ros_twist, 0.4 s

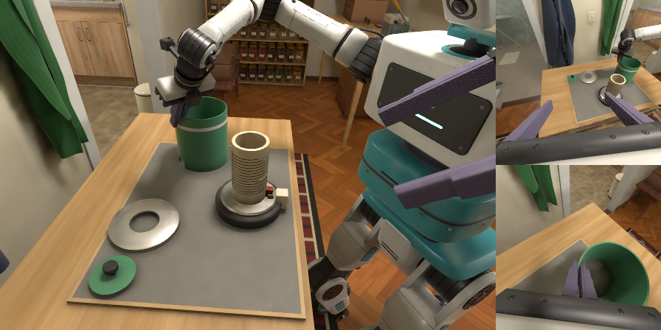R 520 -406 997, 16 -50 -85, -95 -30 0, 5. L 366 144 1209, 60 -49 -63, -57 -82 9, 128. Camera 623 327 1380, -32 -74 -59, -92 38 2

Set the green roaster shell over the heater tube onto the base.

right_twist: {linear: {x: -0.006, y: 0.019, z: 0.074}, angular: {x: -0.01, y: 0.01, z: 0.28}}
right_gripper: {position: 0.000}
left_twist: {linear: {x: 0.000, y: 0.000, z: 0.000}, angular: {x: 0.00, y: 0.00, z: 0.00}}
left_gripper: {position: 0.128}
